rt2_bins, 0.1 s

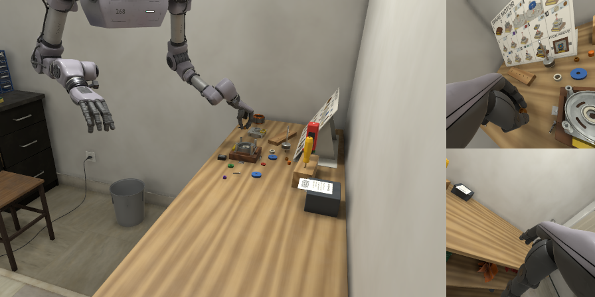R 323 -291 287, 35 -8 -93, 93 13 34, 96, tips 15 -12 123, 26 105 124, 5 106 125, -16 106 122, -40 102 103. L 256 440 103, -1 0 -100, -26 -96 0, 9, tips 15 -34 124, 21 -58 125, 5 -58 125, -12 -42 58, -28 -39 52. Base. Camera 1273 -666 658, -66 63 -41, 68 73 3

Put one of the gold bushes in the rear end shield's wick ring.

0 128 128 128 128 128 128 0 128 128 128 128 128 128 128 128 128 128 128 128 128 128 128 137 120 128 128 128 106 255 128 128 128 128 128 128 128 128 128 128 128 128 128 128 128 128 128 128
